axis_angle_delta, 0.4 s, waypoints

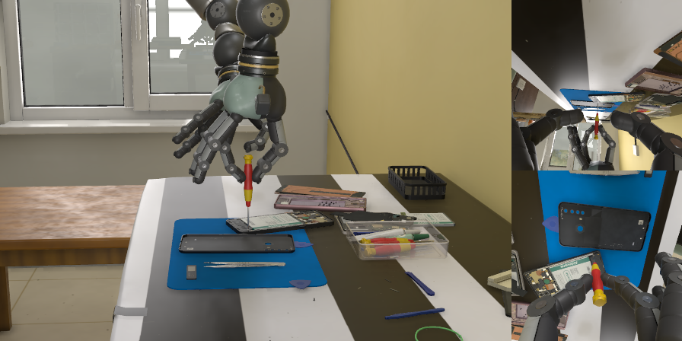R 360 33 799, -8 1 -100, -99 -14 8, 5, tips 0 -12 144, 23 78 145, 0 11 146, -23 78 145. L 347 263 785, 0 -71 -70, 100 0 0, 29, tips 0 25 129, 23 -102 129, 0 -22 131, -23 -103 129. Base. Camera 307 -1061 1051, 6 97 -22, 100 -6 0

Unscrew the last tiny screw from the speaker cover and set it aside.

right position: 0.0 0.1 -0.2; rotation: -0.01 0.00 1.00 54.2; gripper: 0.0; thumb: 0.0 1.8 -0.9; index: 0.0 0.0 -0.1; middle: 0.0 -2.9 -1.6; ring: 0.0 0.0 0.0
left position: 0.0 0.0 0.1; rotation: 1.00 0.09 -0.01 0.1; gripper: 2.9; thumb: 0.0 0.1 0.0; index: 0.0 0.0 0.0; middle: 0.0 0.0 0.0; ring: 0.0 0.1 0.1
